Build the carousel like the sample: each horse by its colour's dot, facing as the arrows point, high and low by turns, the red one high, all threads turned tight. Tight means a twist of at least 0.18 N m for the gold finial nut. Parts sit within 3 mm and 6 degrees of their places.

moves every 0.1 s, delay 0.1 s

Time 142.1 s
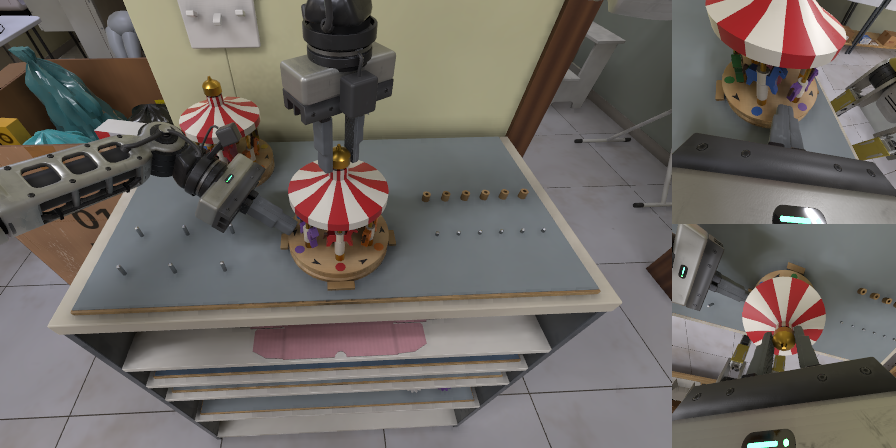C548 R503564336500600500589500546029e569507307 L486595335584549475471500404000e405552288 E498548

R500500500500558500500
R500500500500558500500
R500500500500558500500
R500500500500559500500
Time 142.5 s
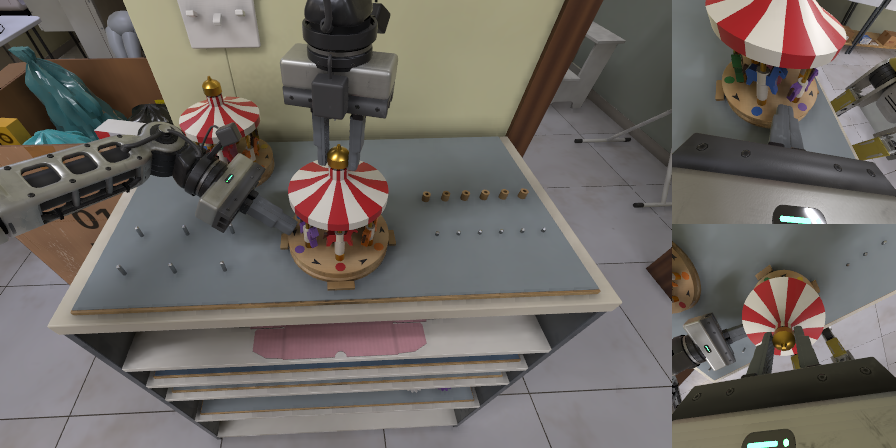C548 R503564336500600500589500455029e568503305 L486595335584549475471500404000e405552288 E498548

R499500500500559500500
R499500500500558500500e496488496
R499500500500558500500
R499500500500554500500
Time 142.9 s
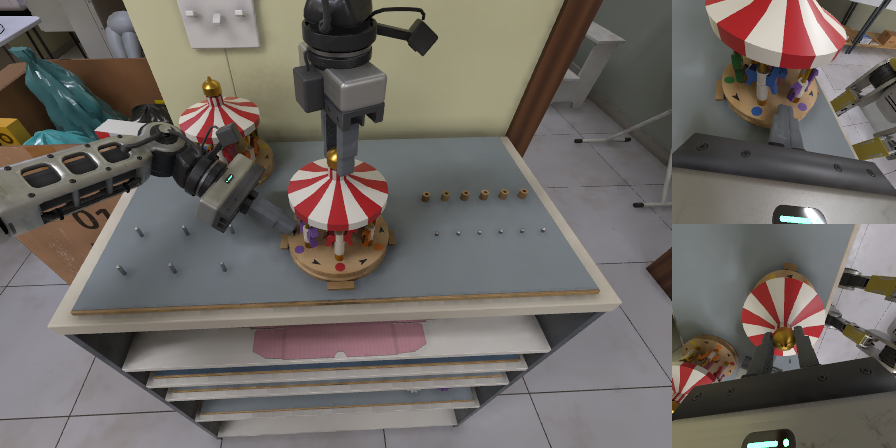C548 R503564336500600500534500406029e567500304 L486595335584549475471500404000e405553288 E498548

R499500500500534500500
R499500500500513500500
hold
hold
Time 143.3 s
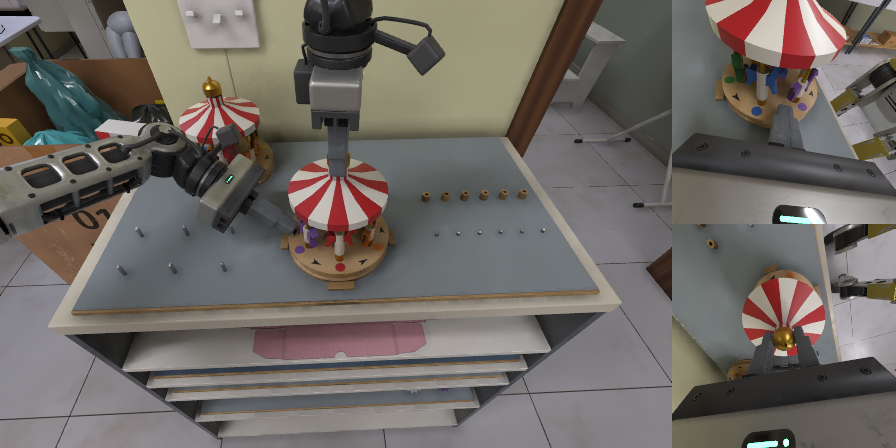C548 R503564336500600500493500400029e566497303 L486595335584549475471500404000e405553288 E498548

R499500500500487500510
R499500500500473500509
R500501501500459500500
R501501501500449500500
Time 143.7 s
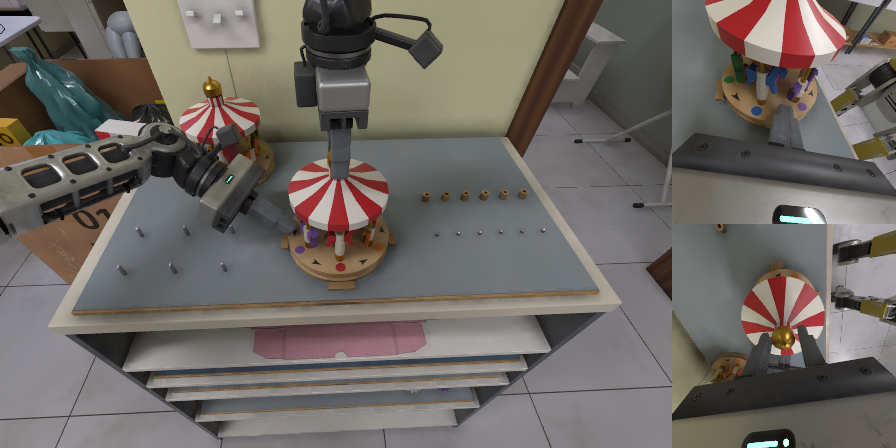C548 R503564336500600500519500402038e566498304 L486595335584549475471500404000e405553288 E498548

R501500501500445500500
R500500500500444500500
R499500501500444500500
R500501501500444500500
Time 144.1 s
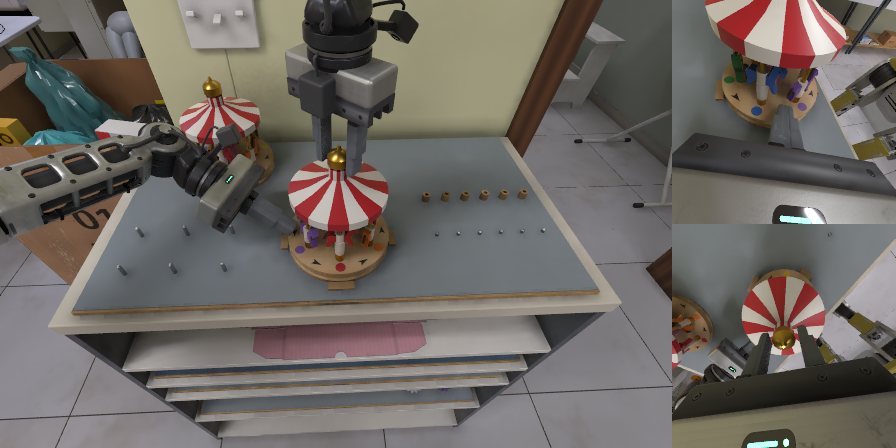C548 R503564336500600500584500445038e568502305 L486595335584549475471500404000e405553288 E498548

R500501501500445500500
R500501500500445500500e501505501
R500500501500444500500
R500500501500444500500
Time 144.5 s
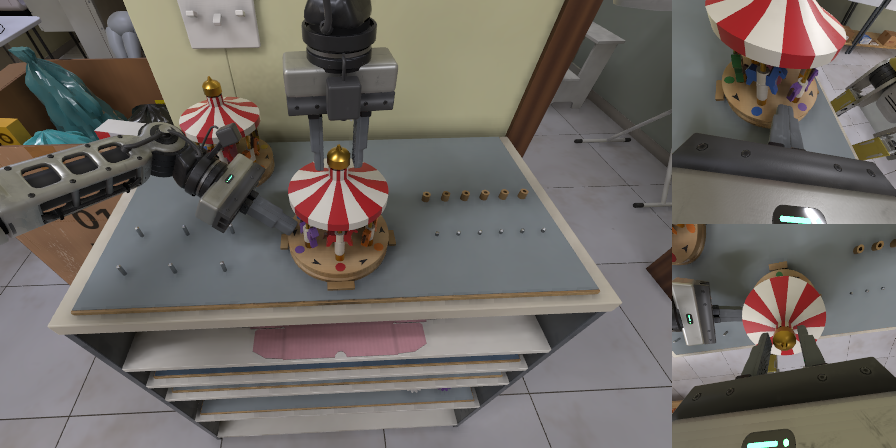C548 R503564336500600500597500523038e568505306 L486595335584549475471500404000e405552288 E498548

R500500501500444500500
R500500500500444500500
R500500500500444500500
R500501500500445500500
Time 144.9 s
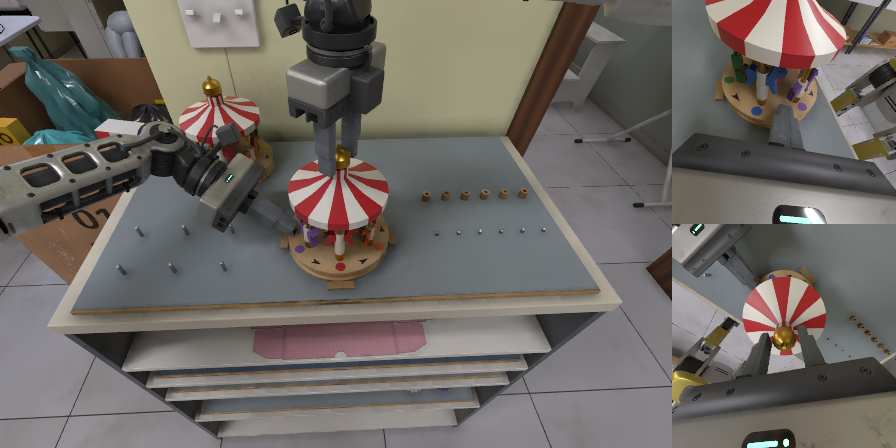C548 R503564336500600500549500587038e569508307 L486595335584549475471500404000e405552288 E498548

R500501501500445500500
R500501500500444500500
R500500501500444500500e499502501
R500500501500444500500
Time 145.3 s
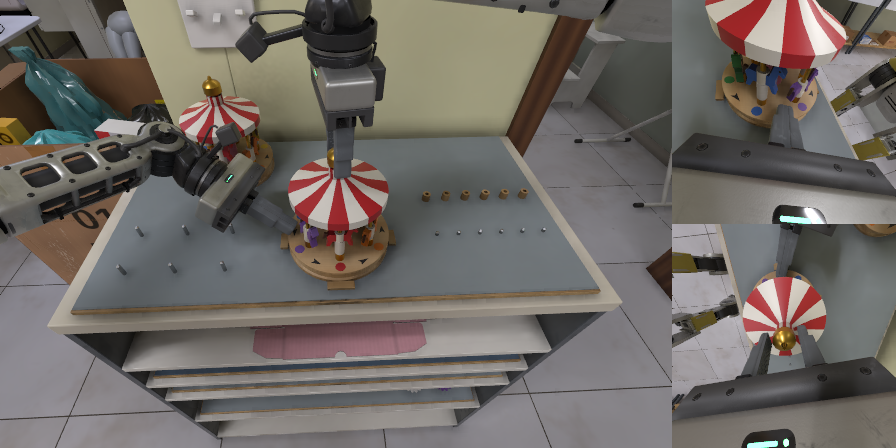C548 R503564336500600500470500595038e569512308 L486595335584549475471500404000e405552288 E498548

R499500500500444500500
R500501500500444500500
R500501501500444500500
R500500501500444500500
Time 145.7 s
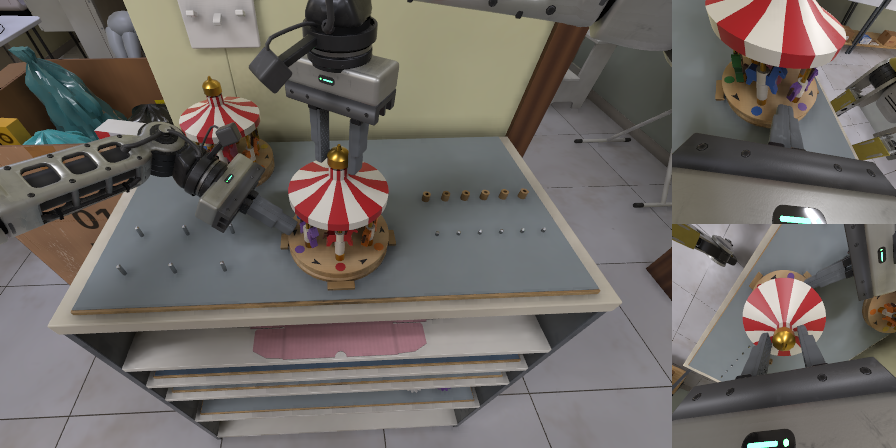C548 R503564336500600500410500543038e569513308 L486595335584549475471500404000e405552288 E498548

R500500500500445500500
R500500500500445499500
R500500501500444500500
R499501501500448500500
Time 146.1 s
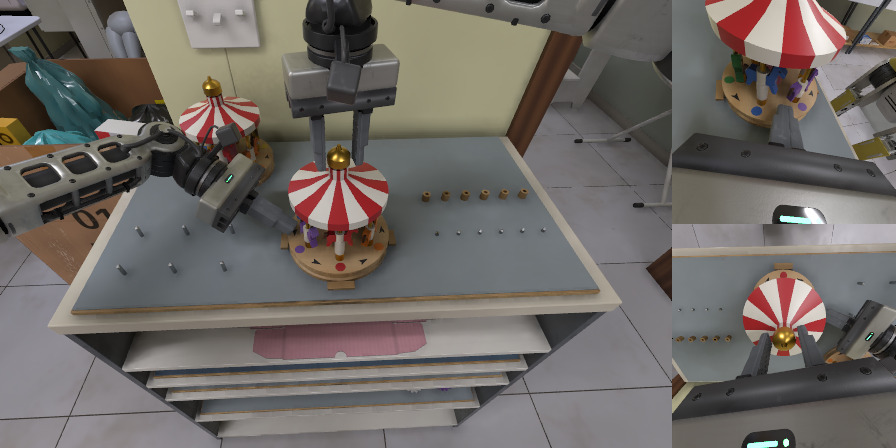C548 R503564336500600500407500464038e569516309 L486595335584549475471500404000e405552288 E498548

R500501500500467500500
R500500500500491500482
R500500501500522500500e500494499
R500500500500547500500
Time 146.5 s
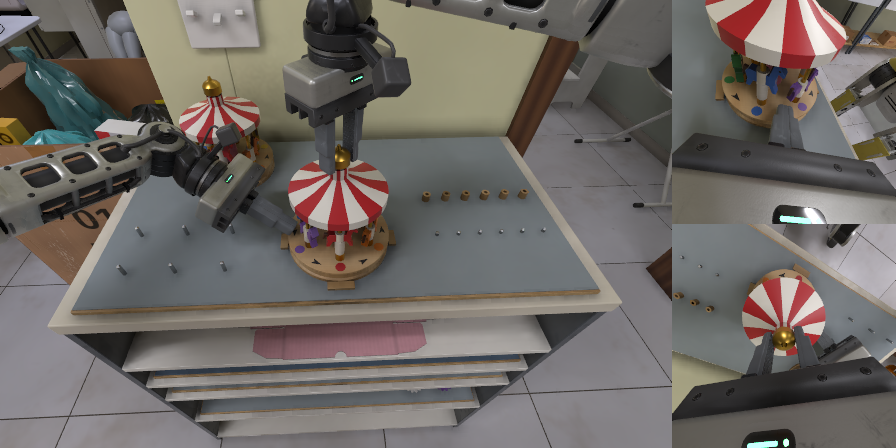C548 R503564336500600500424500435029e570517309 L486595335584549475471500404000e405552288 E498548

R500500500500559500500
R500500500500560500500
R500500500500560500500
R500500500500560500500
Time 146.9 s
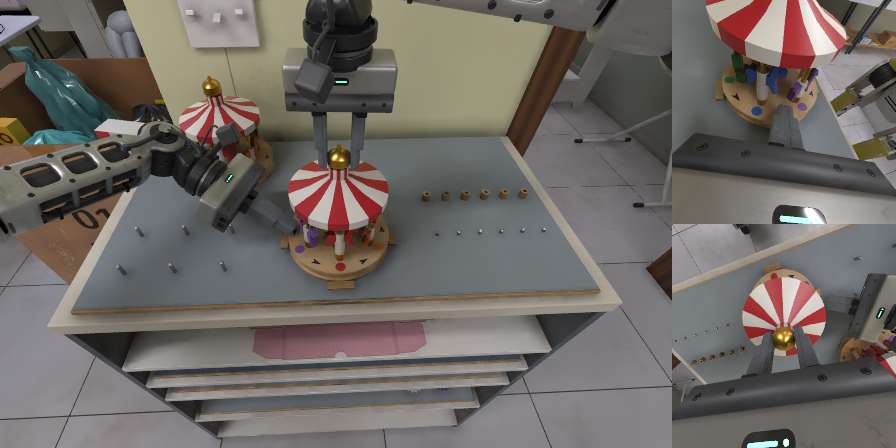C548 R503564336500600500403500523029e570514308 L486595335584549475471500404000e405552288 E498548

R499500500500561500500
R499500500500561500500
R499500500500560501500e501492498
R500500500500560501500
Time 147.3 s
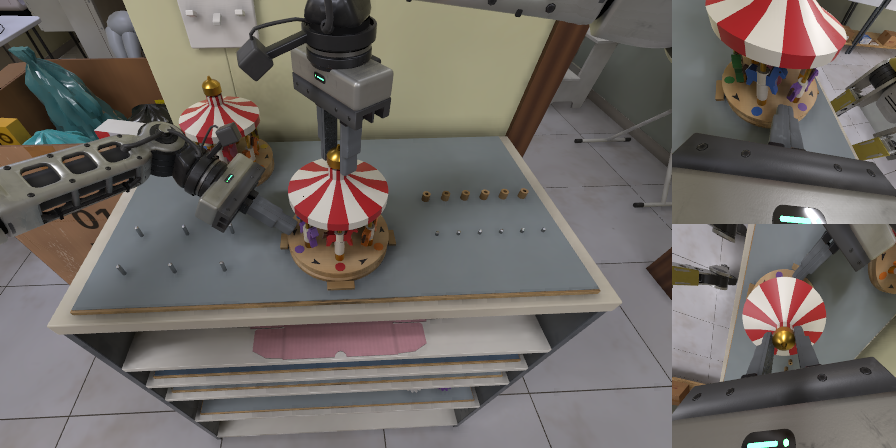C548 R503564336500600500456500590029e569512308 L486595335584549475471500404000e405552288 E498548

R500500500500560500500
R500500500500560500500
R499500500500561500500
R499500500500561500500
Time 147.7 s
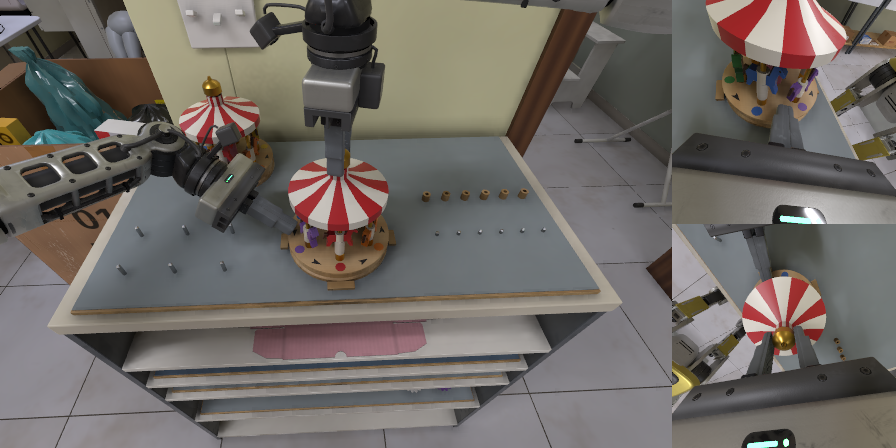C548 R503564336500600500532500595029e569510307 L486595335584549475471500404000e405552288 E498548

R499500500500560501500e499491498
R500500500500560500500
R500500500500560500500
R500500500500556500500
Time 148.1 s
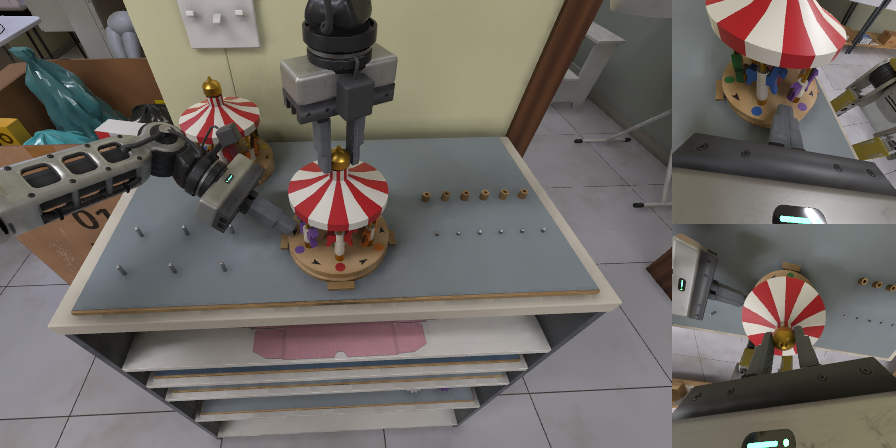C548 R503564336500600500593500536029e569507307 L486595335584549475471500404000e405552288 E498548

R500500500500536500500
R499500500500514500500
R499500501
hold
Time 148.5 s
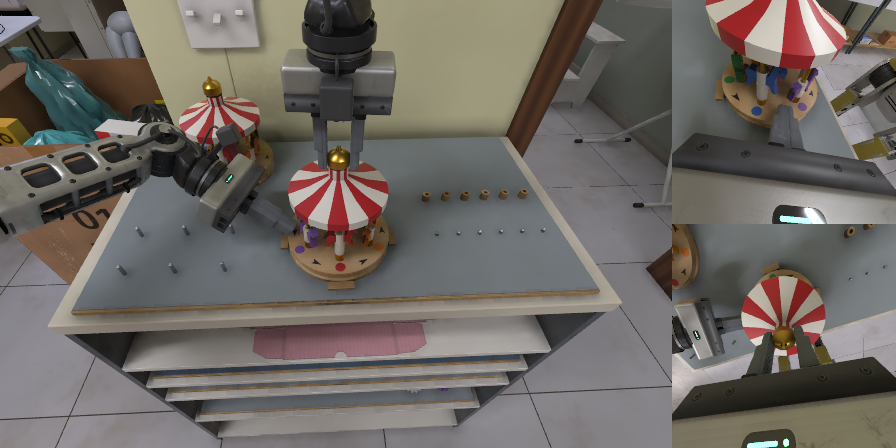C548 R503564336500600500600500494029e568505306 L486595335584549475471500404000e405553288 E498548

R500500501500502500500
R500500501500510500500
R500500501500520500500
R500500501500531500500
R500500501500539500500
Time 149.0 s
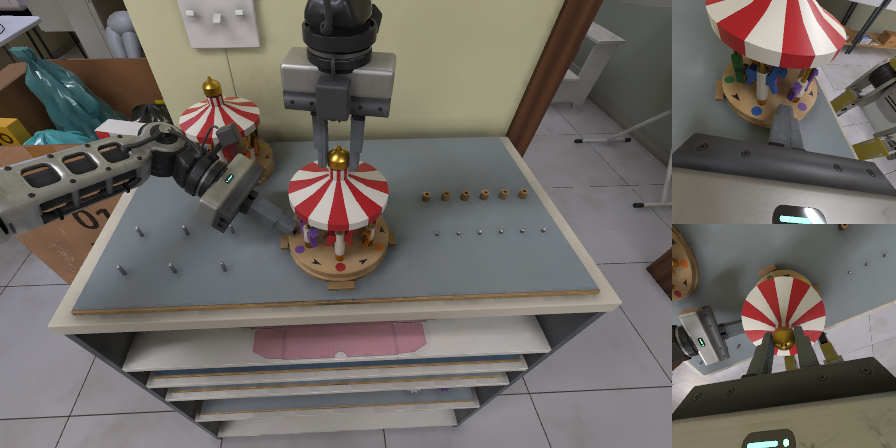C548 R503564336500600500598500480028e568504306 L486595335584549475471500404000e405553288 E498548

R500500501500542500500e498491497
R500500500500540500500
R499500500500526500500
R500500501500511500500
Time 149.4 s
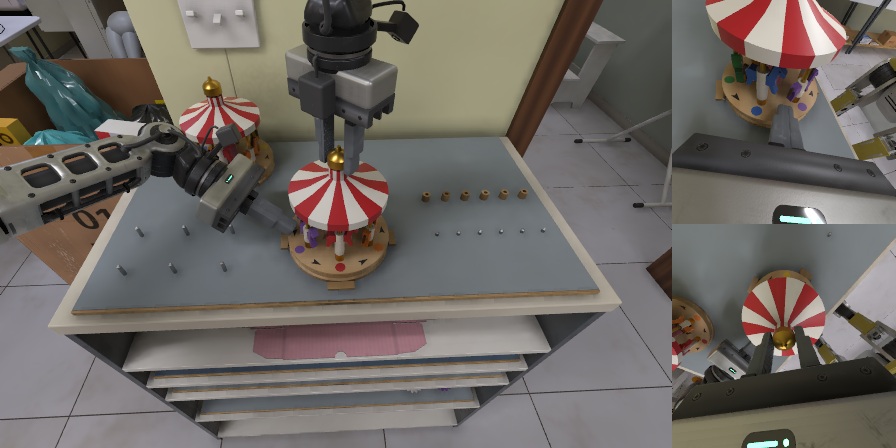C548 R503565336500600500573500431030e568501305 L486595335584549475471500404000e405553288 E498548

R500500501
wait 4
R500500502
hold
hold
R500500502500510500500
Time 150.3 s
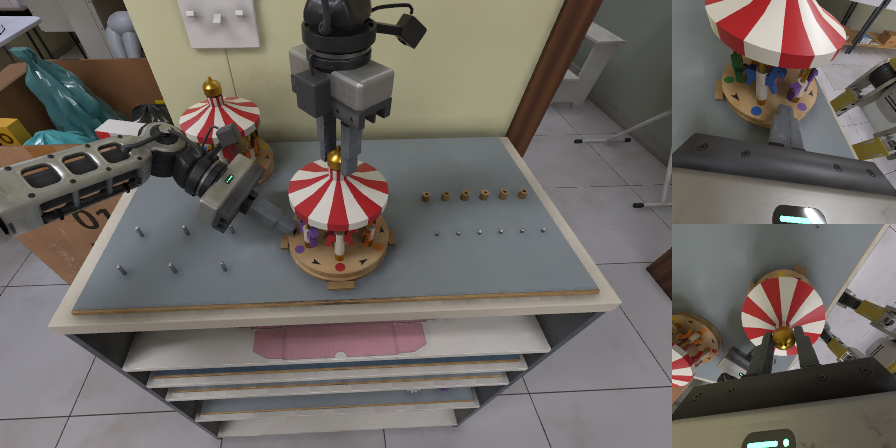C548 R503565336500600500566500425029e567501305 L486595335584549475471500404000e405553288 E498548

R500500502500521500500
R500500501500531500500
R499500501500538501500
R499500501500542500500
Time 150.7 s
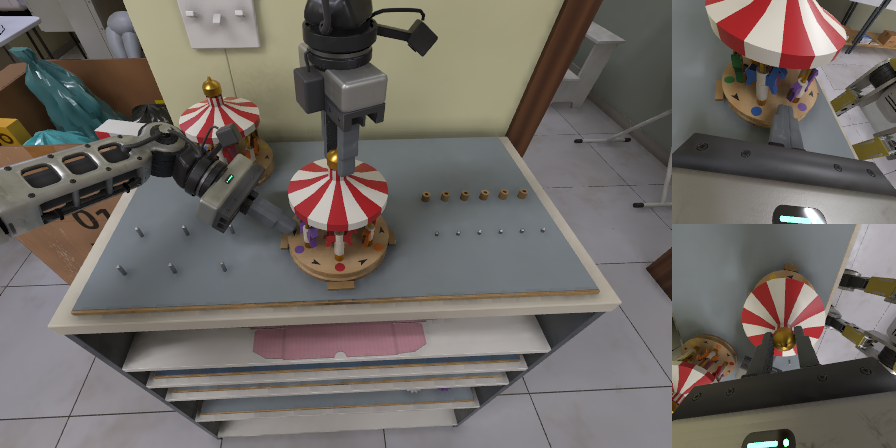C548 R503564336500600500538500408029e567500305 L486595335584549475471500404000e405553288 E498548

R499500501500541500500
R500500502500527500500
hold
hold
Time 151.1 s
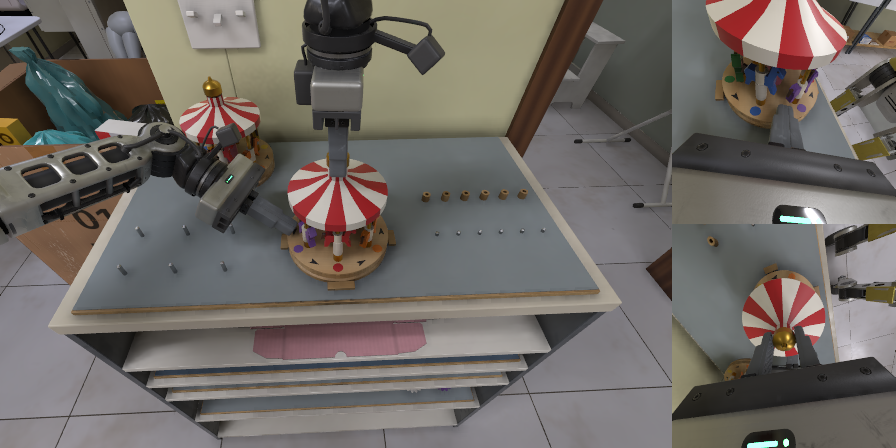C548 R503564336500600500495500400029e566498304 L486595335584549475471500404000e405553288 E498548

hold
R500501501500500500500
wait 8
R500500501500500500515
hold
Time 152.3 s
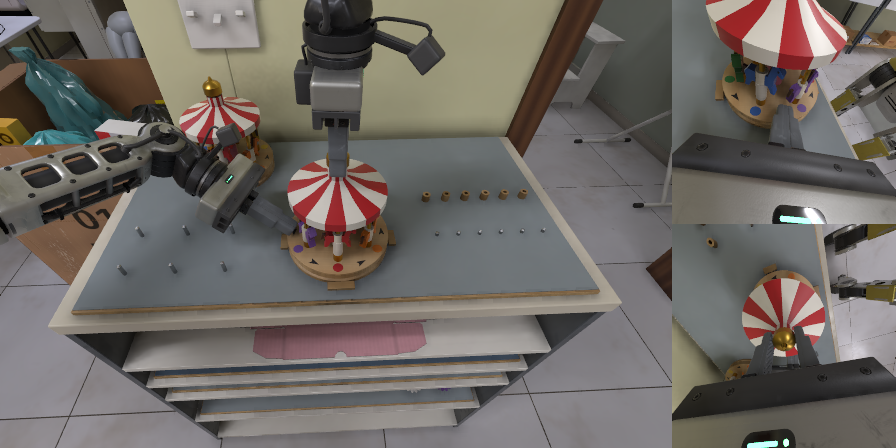C548 R503564336500600500495500400029e566498304 L486595335584549475471500404000e405553288 E498548

hold
hold
R500499500 L499503499
R500494501500501500500 L499499499
R500487501 L497492500
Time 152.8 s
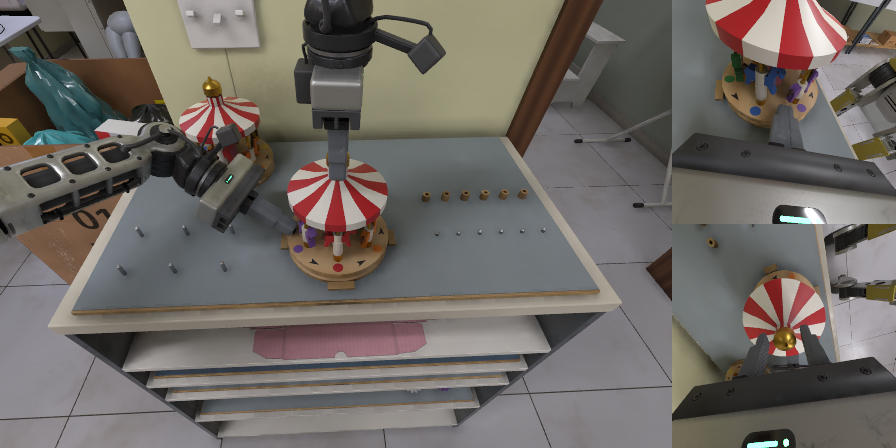C548 R503563336500600500494500400044e566497303 L486595335583549475471500404000e405552287 E498548

R500479501 L490482502
R505474499 L479477503
R516475496 L467479504
R529480494 L461484504
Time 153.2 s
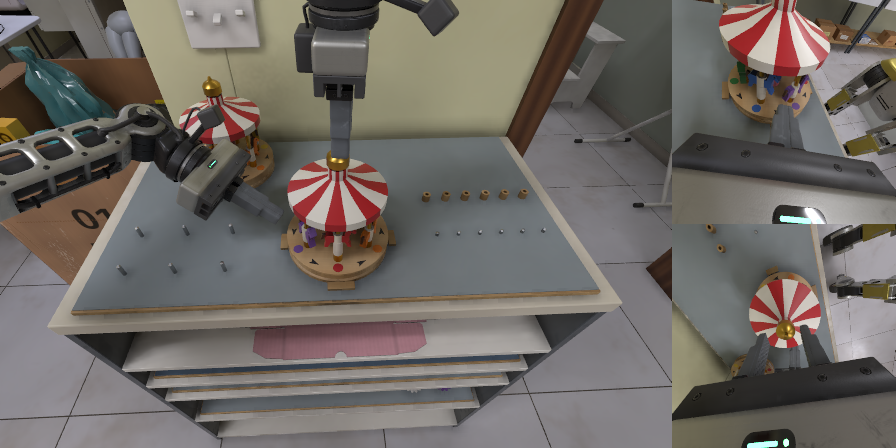C548 R505555336500600500494500400044e567494302 L479588335583550475471500404000e402549286 E498548

R540488492 L464488503
R547495490 L471492502500500500536
R550501489 L481494501
R548503489 L489496500
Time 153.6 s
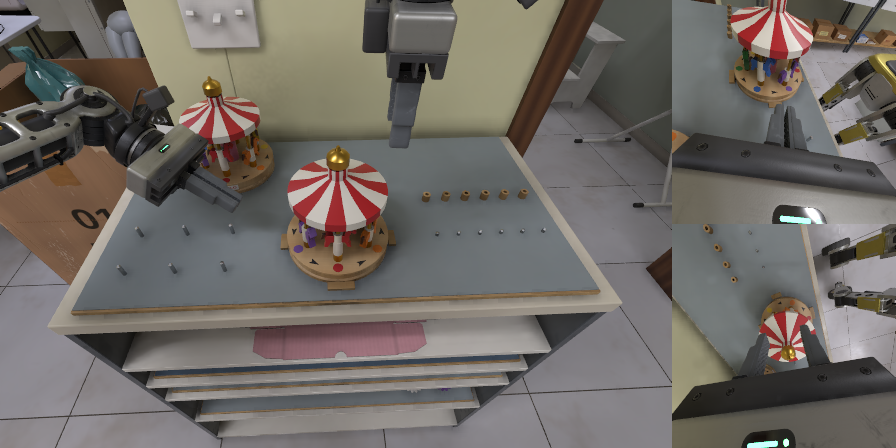C548 R525551332500600500494500400044e587492295 L464583336583550475472500404034e396546282 E498548

R542502491 L495498500
R533501493
R523500495
R513499497
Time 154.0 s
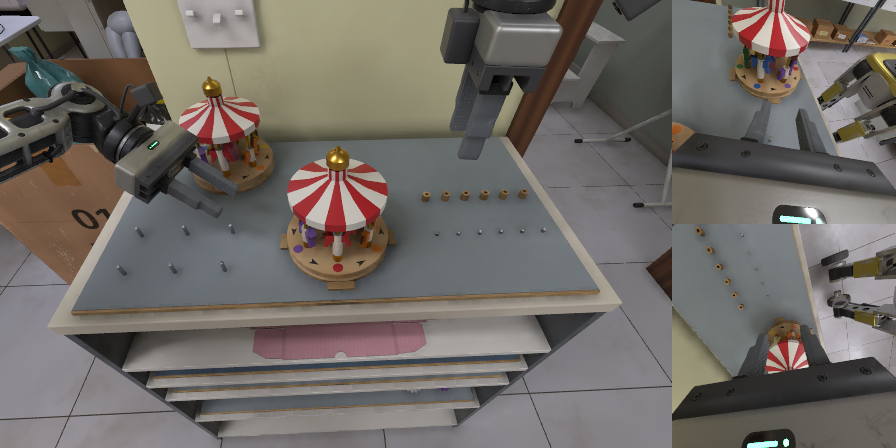C548 R539551329500600500494500400044e598494289 L463582336583550475472500404036e395546282 E498548

R506499499
hold
hold
hold
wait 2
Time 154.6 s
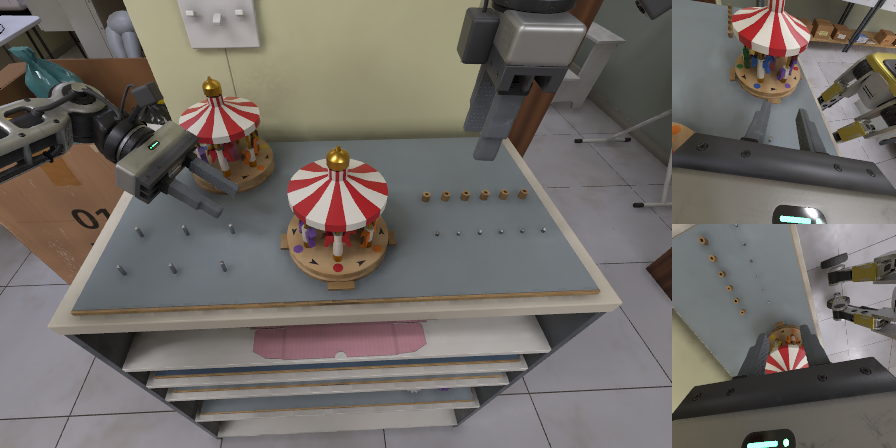C548 R541551328500600500494500400044e600494287 L463582336583550475472500404036e396546282 E498548

R499500499
hold
hold
hold
hold
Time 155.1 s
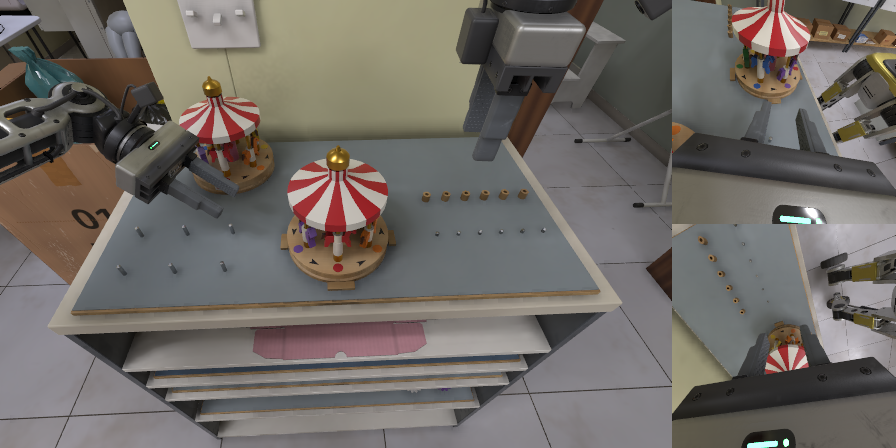C548 R541551328500600500494500400044e600494287 L463582336583550475472500404036e396546282 E498548

hold
hold
hold
hold
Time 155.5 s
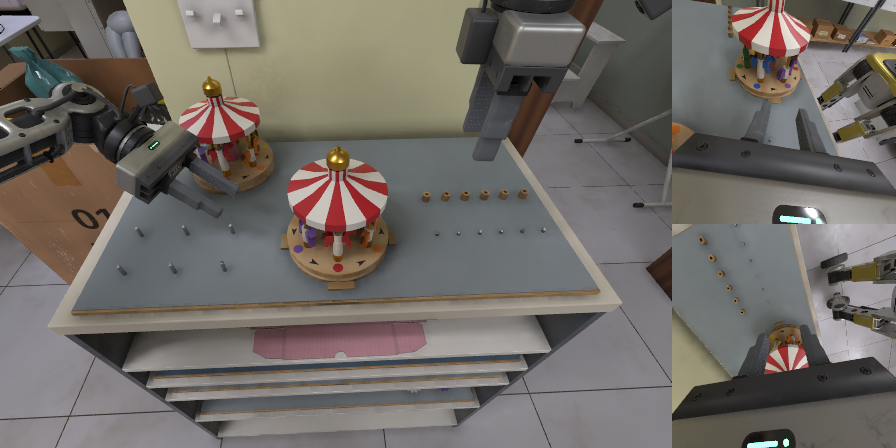C548 R541551328500600500494500400044e600494287 L463582336583550475472500404036e396546282 E498548

hold
hold
hold
hold
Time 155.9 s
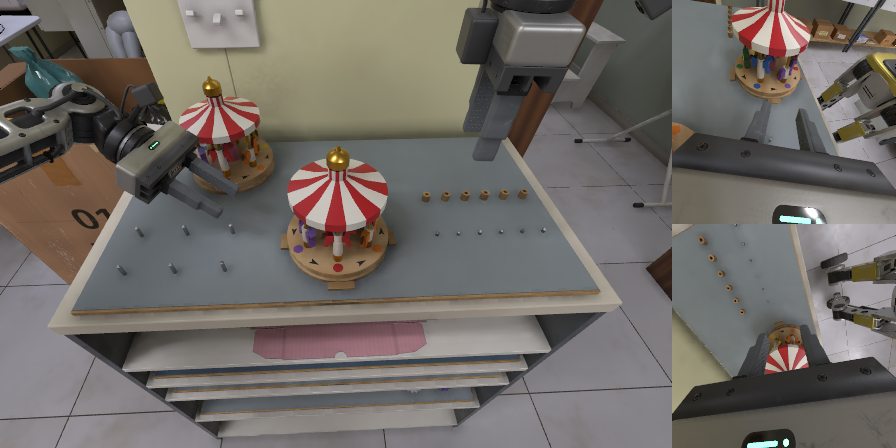C548 R541551328500600500494500400044e600494287 L463582336583550475472500404036e396546282 E498548

done
